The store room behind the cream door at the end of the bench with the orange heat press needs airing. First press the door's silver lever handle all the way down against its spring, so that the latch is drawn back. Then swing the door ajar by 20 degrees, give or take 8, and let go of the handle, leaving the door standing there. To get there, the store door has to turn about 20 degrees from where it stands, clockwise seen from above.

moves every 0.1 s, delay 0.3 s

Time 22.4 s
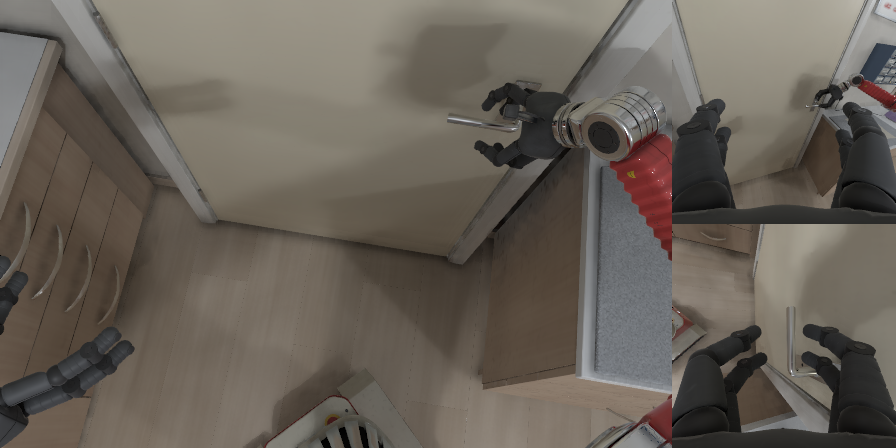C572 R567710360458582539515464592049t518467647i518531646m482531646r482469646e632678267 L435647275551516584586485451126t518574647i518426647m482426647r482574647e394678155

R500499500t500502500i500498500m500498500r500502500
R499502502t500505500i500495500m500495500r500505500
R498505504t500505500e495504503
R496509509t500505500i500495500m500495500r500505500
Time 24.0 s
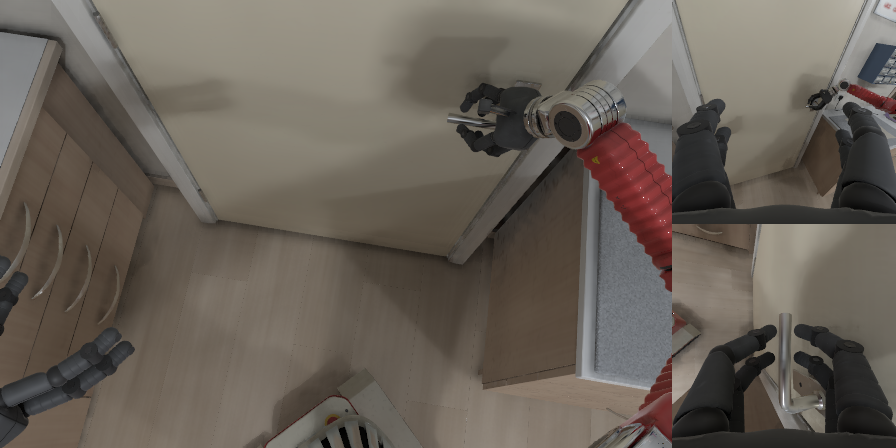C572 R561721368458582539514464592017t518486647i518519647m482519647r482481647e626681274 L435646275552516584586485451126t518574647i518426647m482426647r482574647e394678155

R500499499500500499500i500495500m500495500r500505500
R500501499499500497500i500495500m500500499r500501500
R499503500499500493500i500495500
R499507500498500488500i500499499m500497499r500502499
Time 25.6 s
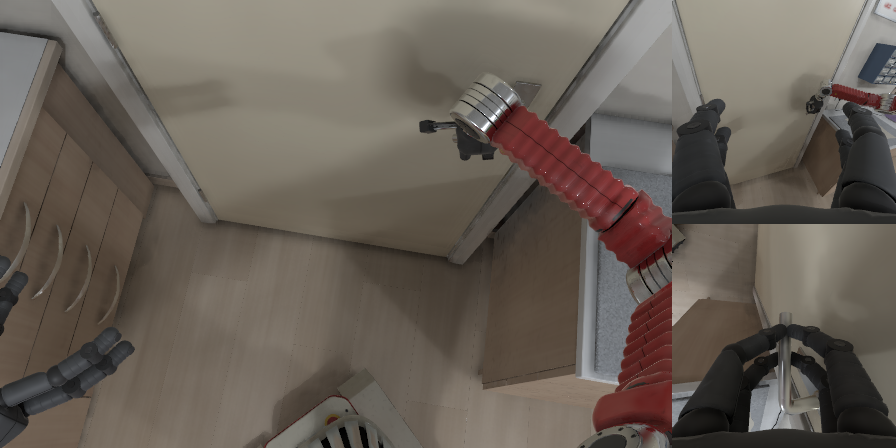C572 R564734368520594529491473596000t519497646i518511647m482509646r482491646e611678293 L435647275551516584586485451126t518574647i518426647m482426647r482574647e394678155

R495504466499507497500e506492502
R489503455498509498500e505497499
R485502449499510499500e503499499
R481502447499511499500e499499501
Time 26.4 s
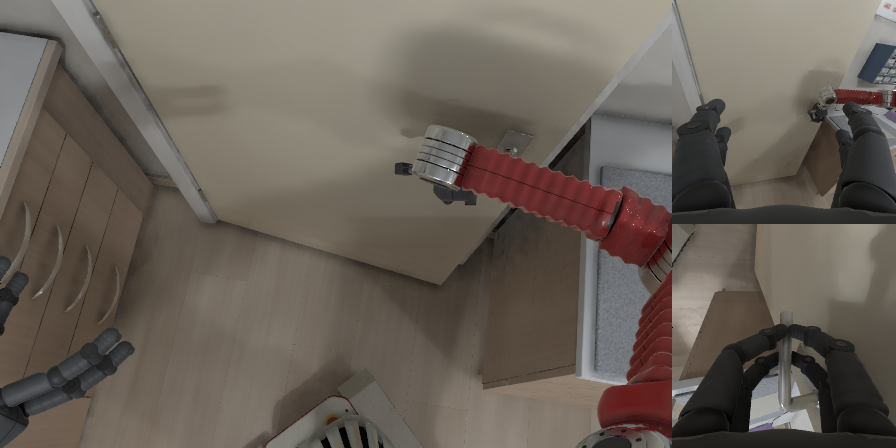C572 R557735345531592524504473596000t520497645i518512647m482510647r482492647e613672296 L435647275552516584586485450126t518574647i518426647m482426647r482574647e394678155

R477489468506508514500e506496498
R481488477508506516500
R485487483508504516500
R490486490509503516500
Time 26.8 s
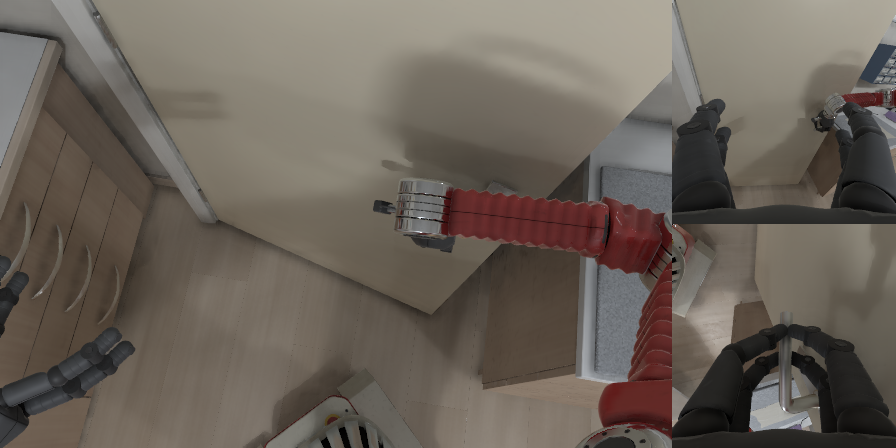C572 R547734326526594523518472594000t520497645i518512647m482509647r482492646e612671297 L435647275552516584586485451126t518574647i518426647m482426647r482574647e394678155

R494486495509503516500
R497485498509502517500
R499485500509501517500e525470490
R500485500509501516500e521470491
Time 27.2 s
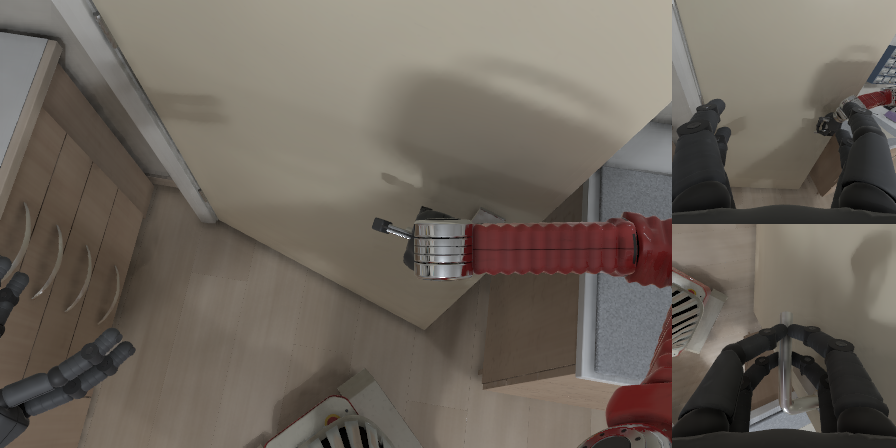C572 R541729318504594534531466589000t520497646i518511647m482509646r482492646e620666294 L435646275552516584586485450126t518574647i518426647m482426647r482574647e394678155

R500485499508501514500
R500489499505500509500
hold
hold
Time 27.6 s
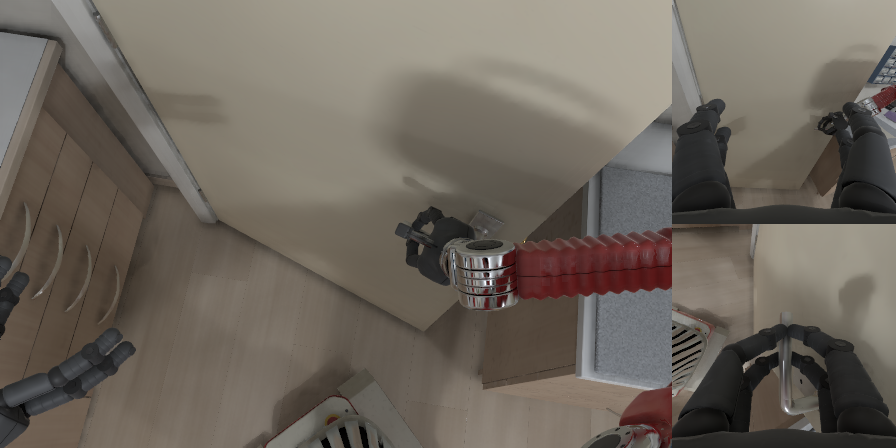C572 R540724318480586547542464584000t519497646i518511647m482509647r482493646e631653290 L436646275552516584586485450126t518574647i518426647m482426647r482574647e394678155

hold
Rt499514493i500478490m500480490r500519490
Rt499500500i500499500m500499500r500501500
Rt500499500i500501500m500501500r500499500
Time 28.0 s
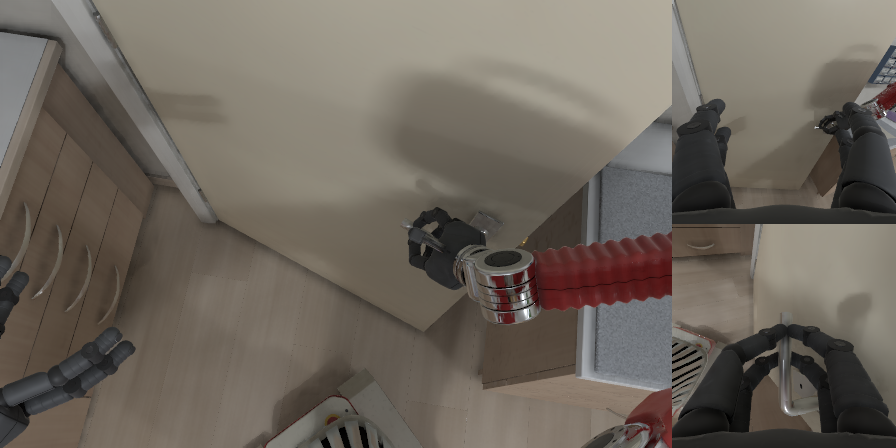C572 R540722318472582550544464582000t519497646i518511647m482508646r482492646e633647289 L435647275552516584586485451126t518574647i518426647m482426647r482574647e394678155

Ri500502500
Rt500499500m500500499r500501499
Rt500498500i500502500m500500499
Rt500494500i500505500m500503499r500499498
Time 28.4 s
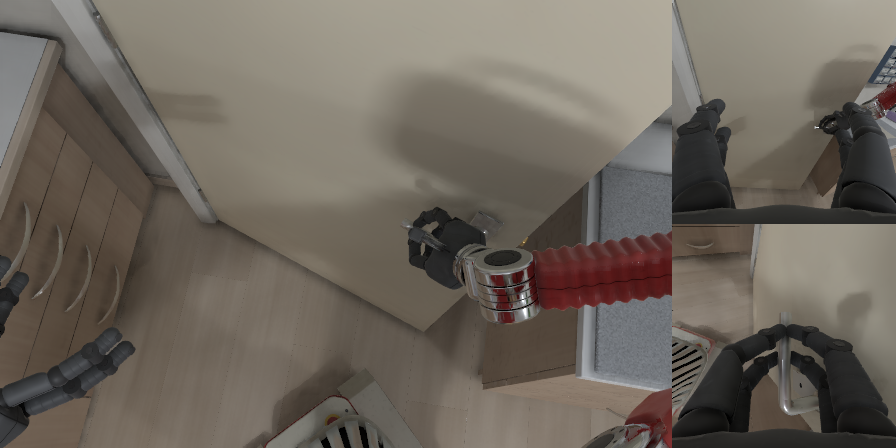C572 R540722318473582551544464582000t519496646i518510647m482510647r482489647e633647289 L435646275552516584586485451126t518574647i518426647m482426647r482574647e394678155

Rt500489500i500508500m500508499r500495498
Rt499487501i500510500m500512499r500491498
Rt499487501i500511500m500512500r500487499
Rt499489500i500510499m500510500r500489500
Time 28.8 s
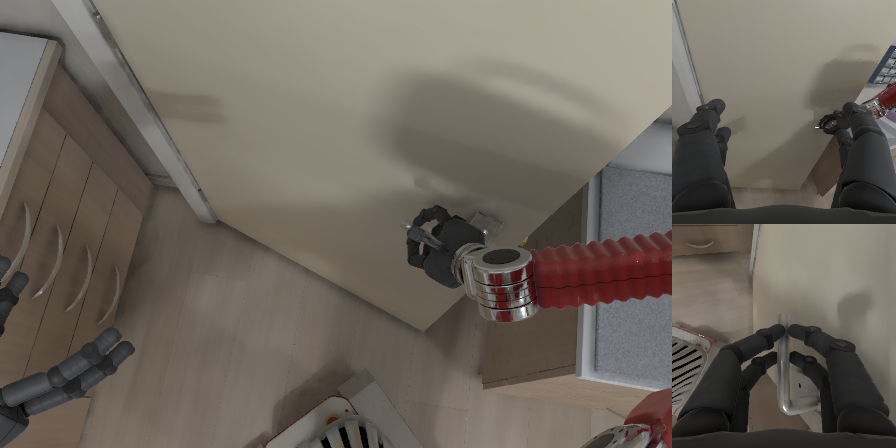C572 R539722318473582551544464582004t519493646i518513647m482513647r482486648e633647290 L435647275552516584586485451126t518574647i518426647m482426647r482574647e394678155

Ri500506500m500505501r500494501
Rt500496500r500499501
Ri500499500
R499498500m500499500
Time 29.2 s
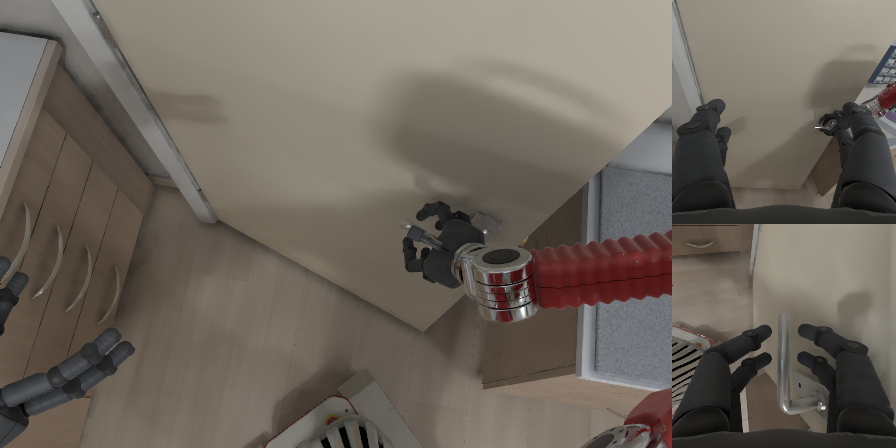C572 R539721318474582550544464582032t518477647i518525647m482525646r482475646e633647290 L435647275552516584586485451126t518574647i518426647m482426647r482574647e394678155

R497495500
R491490499
R484485498
R476482498
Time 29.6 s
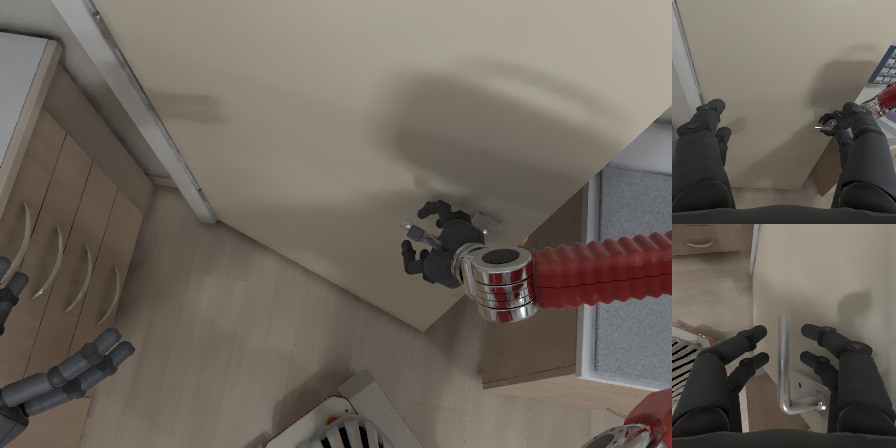C572 R539721318474582550544464582037t518474647i518527647m482527647r482473647e633647290 L435647275552516584586485451126t518574647i518426647m482426647r482574647e394678155

R468481498
R462482497
R459484496
R461486496
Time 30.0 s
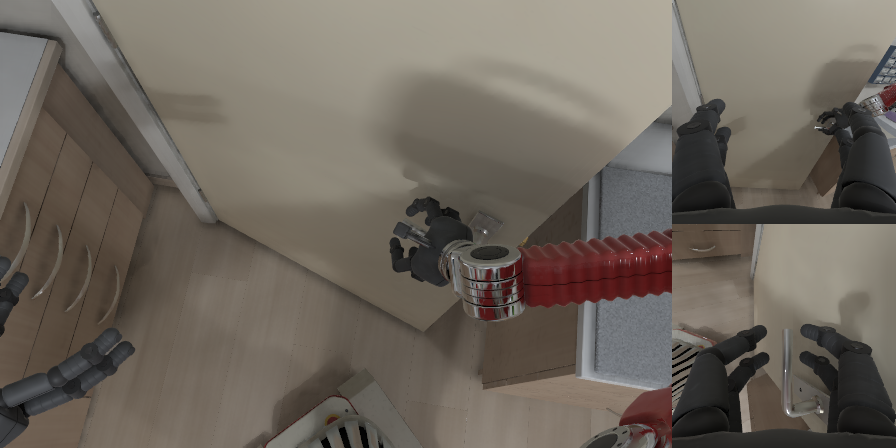C572 R533716318474582550544464582037t518474647i518527647m482527647r482473647e629655290 L435647275552516584586485451126t518574647i518426647m482426647r482574647e394678155

R466487496
R474489497
R483493498
R491495499
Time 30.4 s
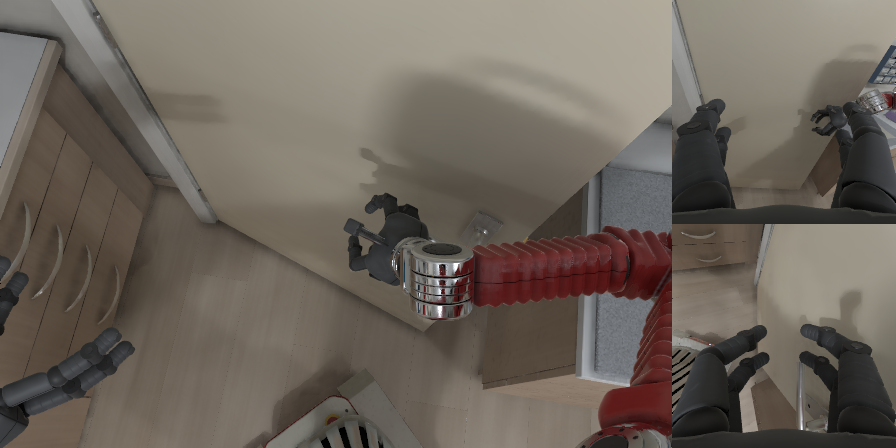C572 R516710316474582550544464582037t518474647i518527647m482527647r482474647e612675294 L435647275551516584586485451126t518574647i518426647m482426647r482574647e394678155

R497497499
hold
hold
hold
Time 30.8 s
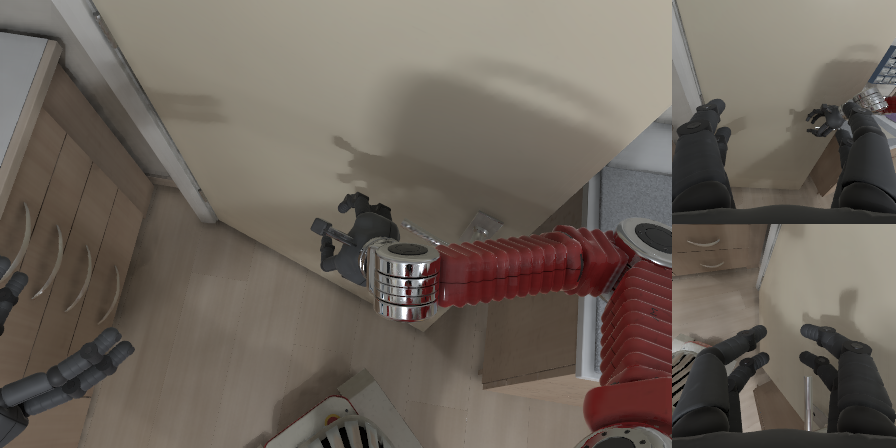C572 R508707315474582550544464582037t518474647i518527647m482527647r482474647e601681296 L435647275552516584586485451126t518574647i518426647m482426647r482574647e394678155

hold
hold
R501498499
hold
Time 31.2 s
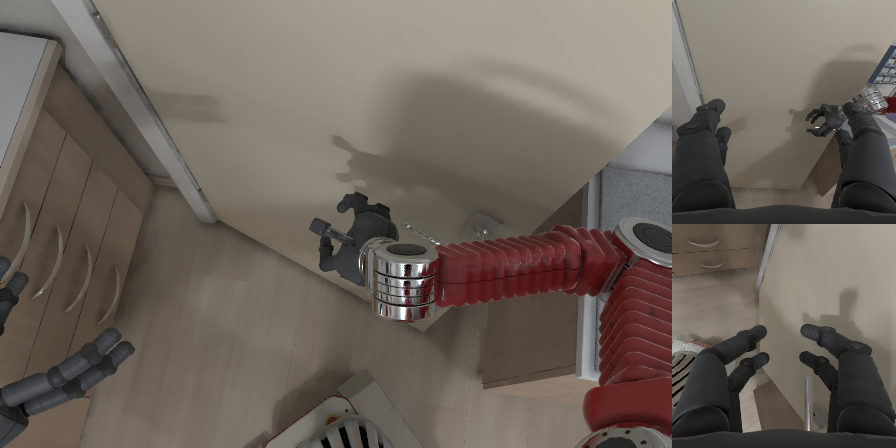C572 R508706315474582550544464582037t518474647i518527647m482527647r482474647e601681296 L435647275552516584586485451126t518574647i518426647m482426647r482574647e394678155

hold
hold
hold
hold
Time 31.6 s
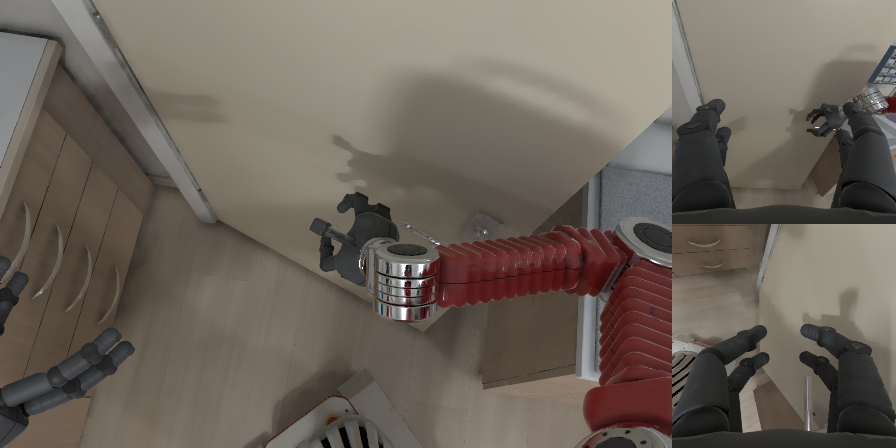C572 R508706315474582550544464582037t518474647i518527647m482527647r482474647e601681296 L435647275552516584586485451126t518574647i518426647m482426647r482574647e394678155

done
